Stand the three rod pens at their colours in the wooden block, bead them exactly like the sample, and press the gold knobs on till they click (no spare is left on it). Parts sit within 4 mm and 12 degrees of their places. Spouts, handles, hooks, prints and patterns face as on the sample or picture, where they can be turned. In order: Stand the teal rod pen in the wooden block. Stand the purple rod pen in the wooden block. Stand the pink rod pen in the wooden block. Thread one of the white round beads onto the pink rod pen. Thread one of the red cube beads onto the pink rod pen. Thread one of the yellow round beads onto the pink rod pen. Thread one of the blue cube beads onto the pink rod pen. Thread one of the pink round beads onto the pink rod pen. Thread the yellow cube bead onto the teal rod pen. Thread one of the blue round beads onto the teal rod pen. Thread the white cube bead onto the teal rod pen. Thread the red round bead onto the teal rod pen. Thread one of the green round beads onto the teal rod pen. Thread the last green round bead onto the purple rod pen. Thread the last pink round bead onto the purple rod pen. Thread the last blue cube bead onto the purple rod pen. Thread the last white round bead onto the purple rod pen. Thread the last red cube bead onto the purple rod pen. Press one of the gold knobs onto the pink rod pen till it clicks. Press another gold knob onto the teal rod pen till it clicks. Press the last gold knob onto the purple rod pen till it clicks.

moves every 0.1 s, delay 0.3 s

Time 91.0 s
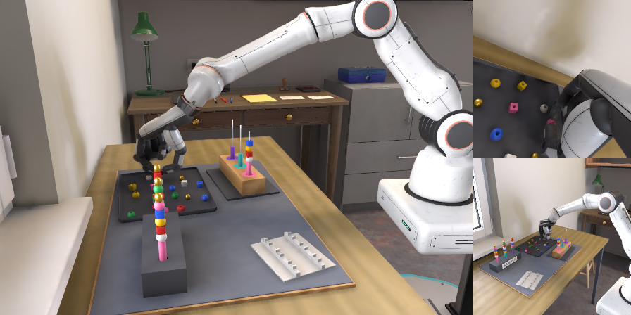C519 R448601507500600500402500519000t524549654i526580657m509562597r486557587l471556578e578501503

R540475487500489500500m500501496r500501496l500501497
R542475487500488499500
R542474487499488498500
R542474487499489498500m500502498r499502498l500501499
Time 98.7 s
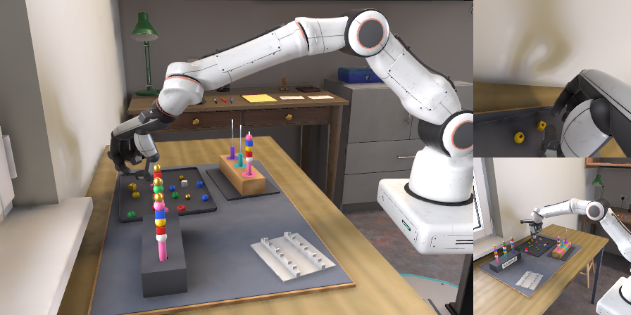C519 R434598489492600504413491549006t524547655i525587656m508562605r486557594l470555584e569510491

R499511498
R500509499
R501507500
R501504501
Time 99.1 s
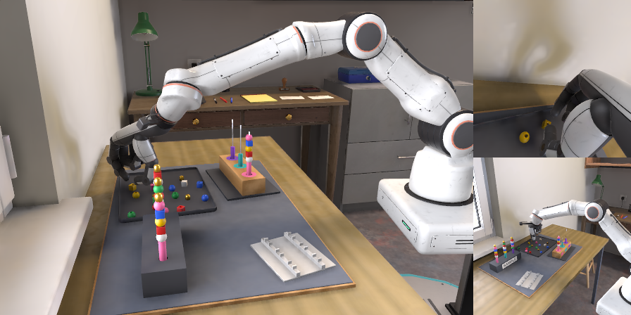C519 R433602488493600504414492549006t524547655i525587656m508562605r486557594l470555584e568512491

R501502501
hold
hold
hold
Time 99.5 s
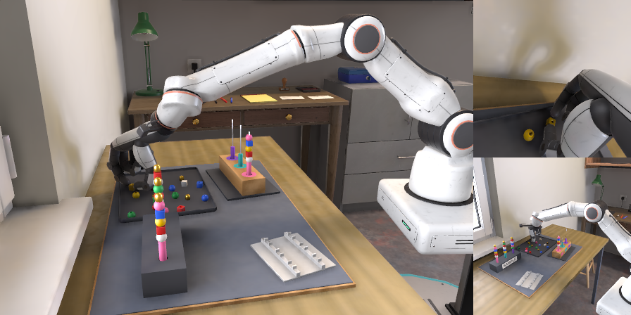C519 R433605488492600504413491549006t524547655i525587656m508562605r486557594l470555584e567513490

Rt500505500i500495500
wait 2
Rt500503500i500495500
Rt500499499i500498499
Rt501502498i501496498m500501498r500501498l500500498
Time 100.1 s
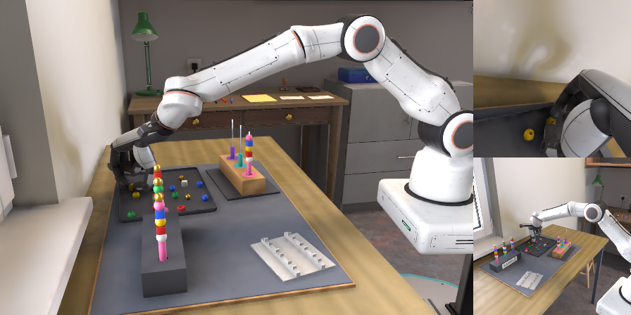C519 R433605488492600504413491549001t524550655i525584657m508561605r486557594l470555584e567513490

Rt501505497i501494496m501500495r500500496l501500496
Rr500500496
R501494500t501506498i501494498m500500495r500500496l501501496
R501484500m500500495r500500496l501501496
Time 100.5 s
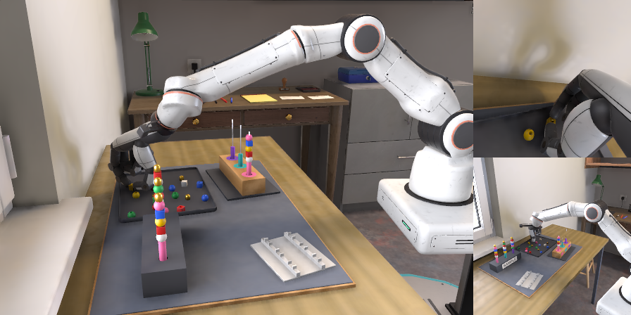C519 R433605488492600504413491549000t524550654i526583657m508561604r486557593l470555584e567513490

R506476502500498500500r500501496
R516473504500495500500t501507497i501494497m500500496r500501496l500501497
R528473508500491499500m500500496r500501496l500501497
R539473511500487499500
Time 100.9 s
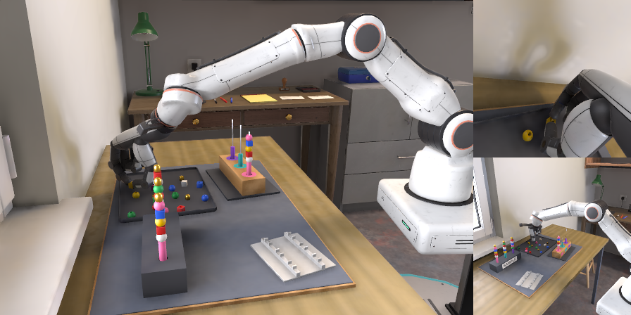C519 R433602488492600504414491549000t525551654i526581656m509562598r486557588l470556579e567512490

R545473512500485499500m500501496r499501496l500501497
R546473511500484499500
R546473512499484498500
R547473512499484497500m500502498r500502499l500501499
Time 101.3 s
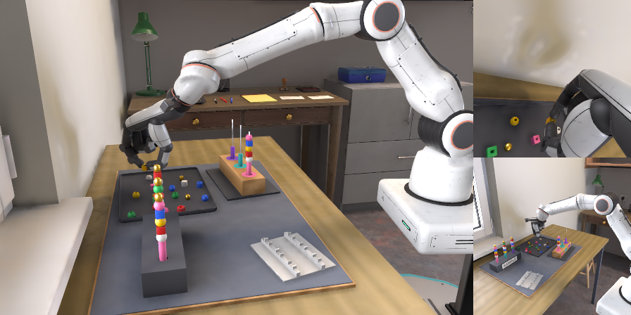C519 R444591490492600504408491538000t525551654i526581656m509562593r486558583l470557575e580499494

R546473512499484497500
R546474512499484498500
R546474512499484498500r499502499
R546473512499484497500
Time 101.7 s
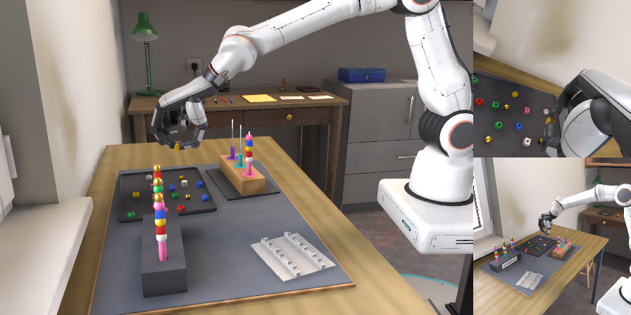C519 R464579495492600502401492514000t525551654i526581656m509563590r486559580l469559573e601487500

R544475511499484497500
R542481510500486498500
R535488508500488498500
R525495506499492497500
